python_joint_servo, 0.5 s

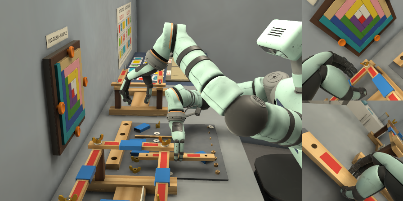R joints 83 33 -47 97 111 -90 10, 498 49 58, 0 0 -100, 0 100 0, 25, tips 13 20 104, 18 58 105, 3 58 105. L joints 118 63 -60 85 117 -114 87, 619 180 302, 0 -1 -100, -100 -3 0, 35, tips 13 -16 104, 17 -63 105, 4 -63 105. Torso joints 132. Base. Camera 506 1097 625, 8 -94 -33, -100 -8 0
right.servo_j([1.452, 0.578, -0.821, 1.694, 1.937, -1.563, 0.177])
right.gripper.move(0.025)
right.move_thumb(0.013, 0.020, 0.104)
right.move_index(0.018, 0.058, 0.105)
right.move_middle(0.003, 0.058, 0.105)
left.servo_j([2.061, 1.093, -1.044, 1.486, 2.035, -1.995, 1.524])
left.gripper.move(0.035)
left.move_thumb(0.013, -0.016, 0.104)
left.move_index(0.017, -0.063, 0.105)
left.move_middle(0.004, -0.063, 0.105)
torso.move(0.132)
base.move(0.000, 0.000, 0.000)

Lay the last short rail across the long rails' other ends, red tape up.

right.servo_j([1.599, 0.721, -0.746, 1.586, 2.236, -1.715, 0.123])
right.gripper.move(0.011)
right.move_thumb(0.014, 0.036, 0.100)
right.move_index(0.017, 0.047, 0.102)
right.move_middle(0.003, 0.052, 0.103)
